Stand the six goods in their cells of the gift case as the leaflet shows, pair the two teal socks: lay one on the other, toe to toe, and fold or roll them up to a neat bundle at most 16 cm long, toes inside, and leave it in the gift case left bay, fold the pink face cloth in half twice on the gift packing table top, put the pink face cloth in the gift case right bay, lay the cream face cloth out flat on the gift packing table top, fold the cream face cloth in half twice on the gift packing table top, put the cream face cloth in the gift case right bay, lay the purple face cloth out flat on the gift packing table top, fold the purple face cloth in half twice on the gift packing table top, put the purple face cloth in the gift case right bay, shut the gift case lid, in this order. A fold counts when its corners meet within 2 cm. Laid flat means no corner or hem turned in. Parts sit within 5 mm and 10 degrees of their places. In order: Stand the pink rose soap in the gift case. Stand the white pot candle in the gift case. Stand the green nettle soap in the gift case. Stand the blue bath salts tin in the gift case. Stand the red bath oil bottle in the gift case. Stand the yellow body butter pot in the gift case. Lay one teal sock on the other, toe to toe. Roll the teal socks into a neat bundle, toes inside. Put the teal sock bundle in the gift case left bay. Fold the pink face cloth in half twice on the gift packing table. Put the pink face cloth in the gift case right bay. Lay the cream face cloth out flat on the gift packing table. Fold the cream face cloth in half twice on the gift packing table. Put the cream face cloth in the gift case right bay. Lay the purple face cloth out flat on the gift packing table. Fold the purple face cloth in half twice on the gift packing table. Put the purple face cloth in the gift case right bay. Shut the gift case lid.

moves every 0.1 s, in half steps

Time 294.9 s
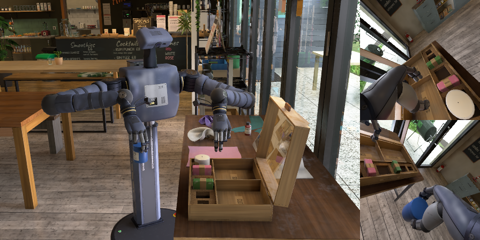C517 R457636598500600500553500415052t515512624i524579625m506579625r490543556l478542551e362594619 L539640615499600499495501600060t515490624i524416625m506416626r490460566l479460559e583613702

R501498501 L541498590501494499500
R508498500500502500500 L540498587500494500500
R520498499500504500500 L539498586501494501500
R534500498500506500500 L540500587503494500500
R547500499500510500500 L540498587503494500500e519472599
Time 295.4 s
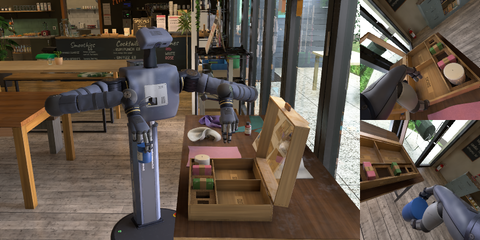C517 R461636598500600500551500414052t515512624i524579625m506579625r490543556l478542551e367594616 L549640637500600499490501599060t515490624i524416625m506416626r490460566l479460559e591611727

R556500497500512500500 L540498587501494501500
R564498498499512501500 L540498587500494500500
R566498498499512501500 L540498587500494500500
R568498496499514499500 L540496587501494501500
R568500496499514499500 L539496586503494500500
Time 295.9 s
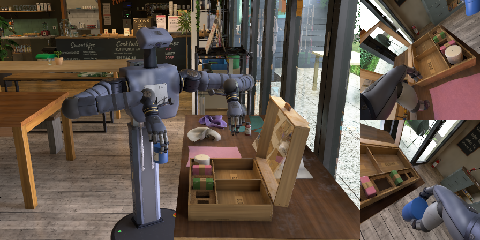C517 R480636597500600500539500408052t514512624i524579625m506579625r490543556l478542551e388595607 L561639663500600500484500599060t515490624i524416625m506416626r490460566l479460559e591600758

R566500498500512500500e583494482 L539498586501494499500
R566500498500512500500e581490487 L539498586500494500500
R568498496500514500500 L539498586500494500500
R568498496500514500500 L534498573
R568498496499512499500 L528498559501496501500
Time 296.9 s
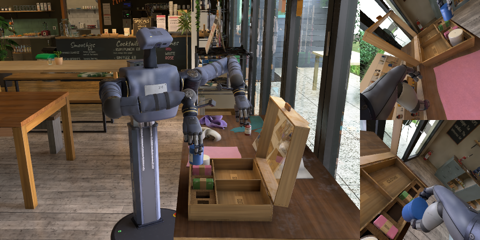C517 R517637594500600500515500401052t514512624i524579625m506579625r490543556l478542551e431594606 L574638689500600500478500597060t515490624i524416625m506416626r490460566l479460559e571578792

R547534499500508500500e550508515 Le501508501
R528550498500504500500
R510558498499502499500
R500554500
R497544500
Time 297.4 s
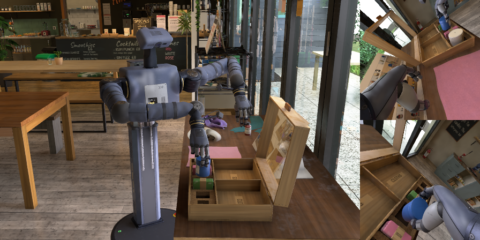C517 R522651594500600500512500401052t514512624i524579625m506579625r490543556l478542551e438600609 L574638689500600500477500597060t515490624i524416625m506416626r490460566l479460559e571579792

R500530500
R500518500
R499508501
R499502501
hold
hold
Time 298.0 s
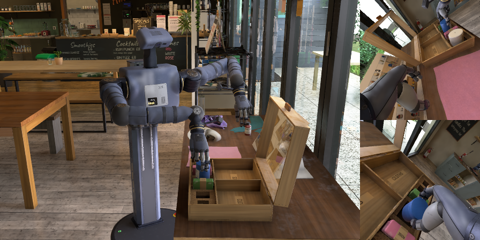C517 R522655594500600500512500401052t514512624i524579625m506579625r490543556l478542551e438603609 L574638689500600500477500597060t515490624i524416625m506416626r490460566l479460559e571579792

R499500499
R499502499
R497504500500500497500
R494506500498500496500
R496510499498500496500
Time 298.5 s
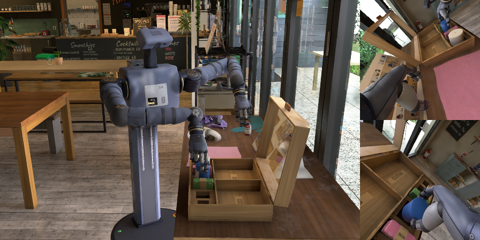C517 R521656594502600499512499401052t514512624i524579625m506579625r490543556l478542551e437604609 L574638689500600500478500597060t515490624i524416625m506416626r490460566l479460559e571579792

R497514500
R500516500
R500516500
R500514503e500498500
R499510501e500498500
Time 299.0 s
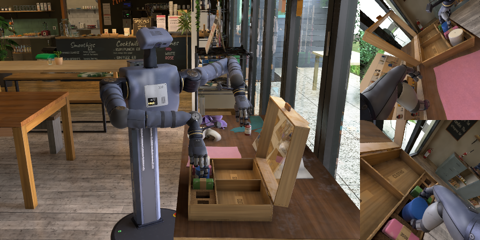C517 R521661594502600499512499401052t514512624i524579625m506579625r490543556l478542551e436606609 L574638689500600500477500597060t515490624i524416625m506416626r490460566l479460559e571579792

R500504500
R500504500
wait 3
R500500500t500508500i500496500m500496500
Rt500501500i500499500m500499500
Rt500499500i500502500m500501500
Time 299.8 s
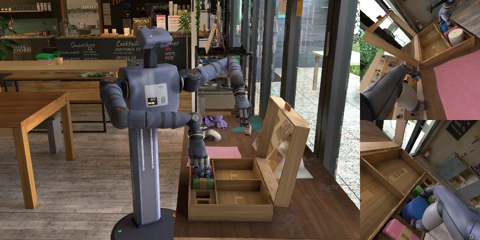C517 R521662593503600499512498401053t514511624i524579625m506579625r490543556l478542551e437607609 L574638689500600500477500597060t515490624i524416625m506416626r490460566l479460559e571579792

Rt500497500i500503500m500503500
Rt500497500i500504500m500504500
Rt500496500i500505500m500506500r500499502l500499501
Rt501498500r500500504l501498505
Rr500499504l500499503
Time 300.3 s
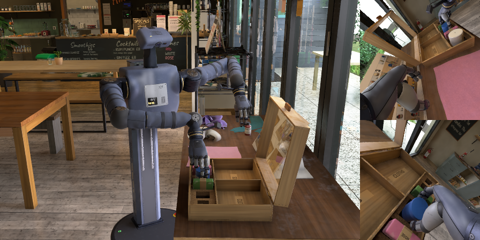C517 R521662594503600499512499401064t514507624i524585625m506585625r490542558l478541552e437607609 L574638689500600500477500597060t515490624i524416625m506416626r490460566l479460559e571579792

Rr500498506l501498505
Rm501500500r500498505l500500503
Rr500499504
Rr500500502l500500502
Rt500501500r500500502
R499494501
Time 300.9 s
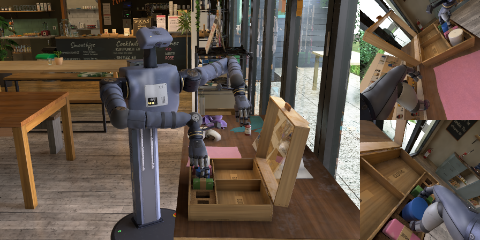C517 R521662594502600499512498401064t515507624i524586625m507586625r490540565l478540558e437607609 L574638689500600500477500597060t515490624i524416625m506416626r490460566l479460559e571579792

R499484501l501500501
R500472500
R500458500
R495446503500496500500l500499501
R486440506500492500500
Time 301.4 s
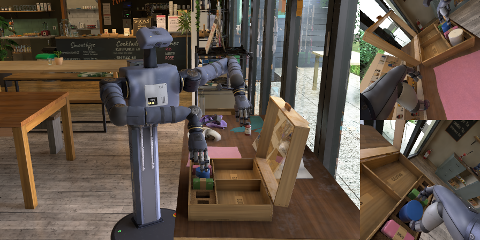C517 R521654594503600499512498401064t515507624i524586625m507586625r490540566l479540559e436603608 L574638689500600500477500597060t515490624i524416625m506416626r490460566l479460559e571579792

R474446514500486500500e468470488
R463464521501480501500e454476486
R456478525501476501500e445482486
R455484527500474503500e441488488
R455484527500472503500
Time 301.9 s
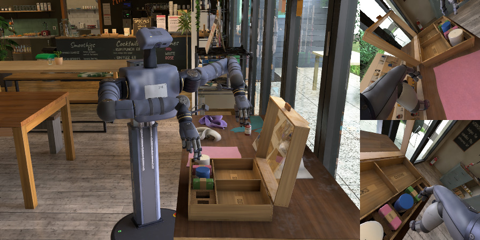C517 R511643600502600499532499405064t515507624i524586625m507586625r490540566l478539560e423597605 L574638689500600500478500597060t515490624i524416625m506416626r490460566l479460559e571579792

R456484525501474501500
R455486524501474501500
R455486527500474503500
R457486524500476503500
R466488520500480500500
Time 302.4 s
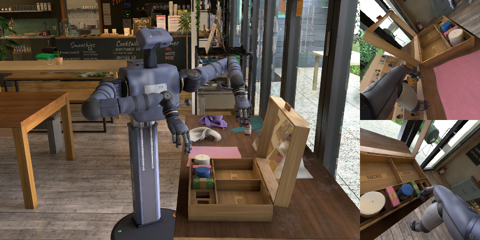C517 R499639607500600500554499416064t515507624i524586625m507586625r490540566l478539560e408595604 L574638689500600500477500597060t515490624i524416625m506416626r490460566l479460559e571579792

R474492514500484500500
R484494509501490501500
R490496505501494501500
hold
hold
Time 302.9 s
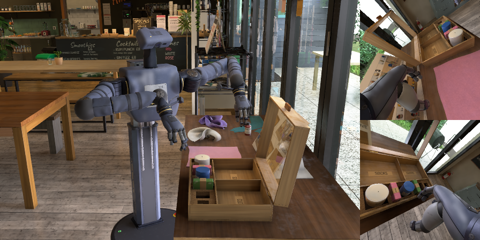C517 R495638609500600500561500421064t515507624i524586625m507586625r490540566l478539560e402595604 L574638689500600500477500597060t515490624i524416625m506416626r490460566l479460559e571579792

hold
R501500501 B500500501
B500500508
R500500500 B500500518
B500500529
R501500501 L502500504 B500500537
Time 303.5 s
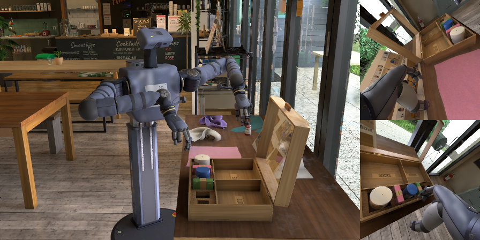C517 R501638611500600500565500424064t515507624i524586625m507586625r490540566l478539560e408595602 L575638695500600500473500596060t515490624i524416625m506416626r490460566l479460559e568579798

B500500546
R501500501 B500500553
R501500501 B500500560
B500500566
L500500503 B500500572
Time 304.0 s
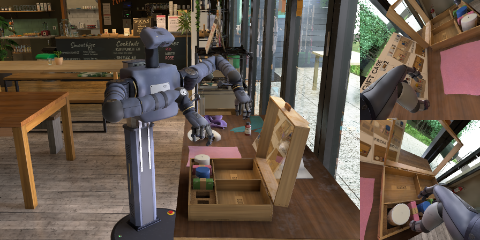C517 R524638624500600500579500439064t515507624i524586625m507586625r490540566l478539560e436595595 L580638721500600500454500589060t515490624i524416625m506416626r490460566l479460559e551579821

B500500576
L499500503500498500500 B500500578
B500500580
R500500500 B500500581
B500500581
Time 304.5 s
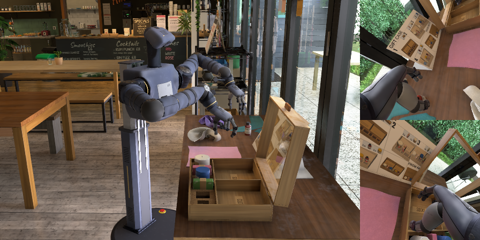C517 R552638649500600500594500465064t515507624i524586625m507586625r490540566l478539560e475595596 L576638759500600500429500570060t515490624i524416625m506416626r490460566l479460559e519578845

B500500579
B500500576
B500500572
B500500567
L500500498 B500500561
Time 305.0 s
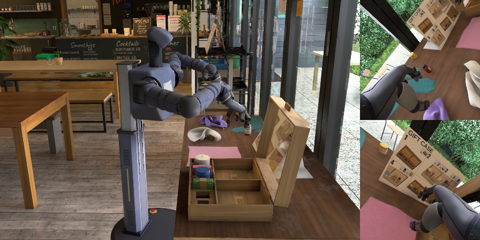C517 R568638677500600500599500490064t515507624i524586625m507586625r490540566l478539560e511595608 L564638789500600500413500550060t515490624i524416625m506416626r490460566l479460559e483578859

B500500554
B500500547
L500498498 B500500539
B500500530
R498500498 L500500498500502500500 B500500520
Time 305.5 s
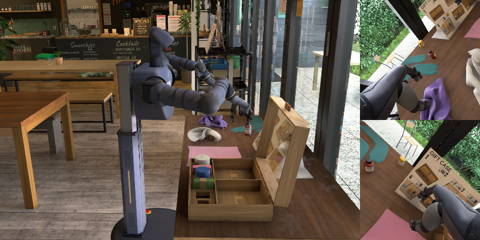C517 R576638700500600500600500509064t515507624i524586625m507586625r490540566l478539560e530595619 L550638809500600500405500532060t515490624i524416625m506416626r490460566l479460559e461579862

L502500498 B500500510
R501500496
L500500498
hold
hold
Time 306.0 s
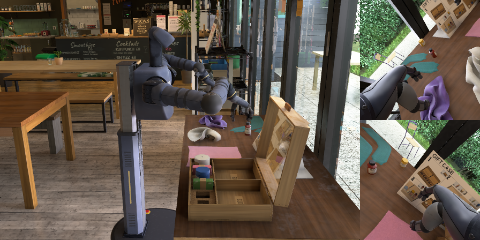C517 R576638702500600500599500511064t515507624i524586625m507586625r490540566l478539560e532595620 L549638811500600500405500532060t515490624i524416625m506416626r490460566l479460559e459579862

hold
R504500511500498500500t500502500i500499500m500499500
R508502526500494500500t500508500i500496500m500497500r500500499l501500499
R513504543500492500500t500502500i500499500m500499500r500499500l501500500
R516504558500490500500t500508500i500496500m500496500r500500499l500501499
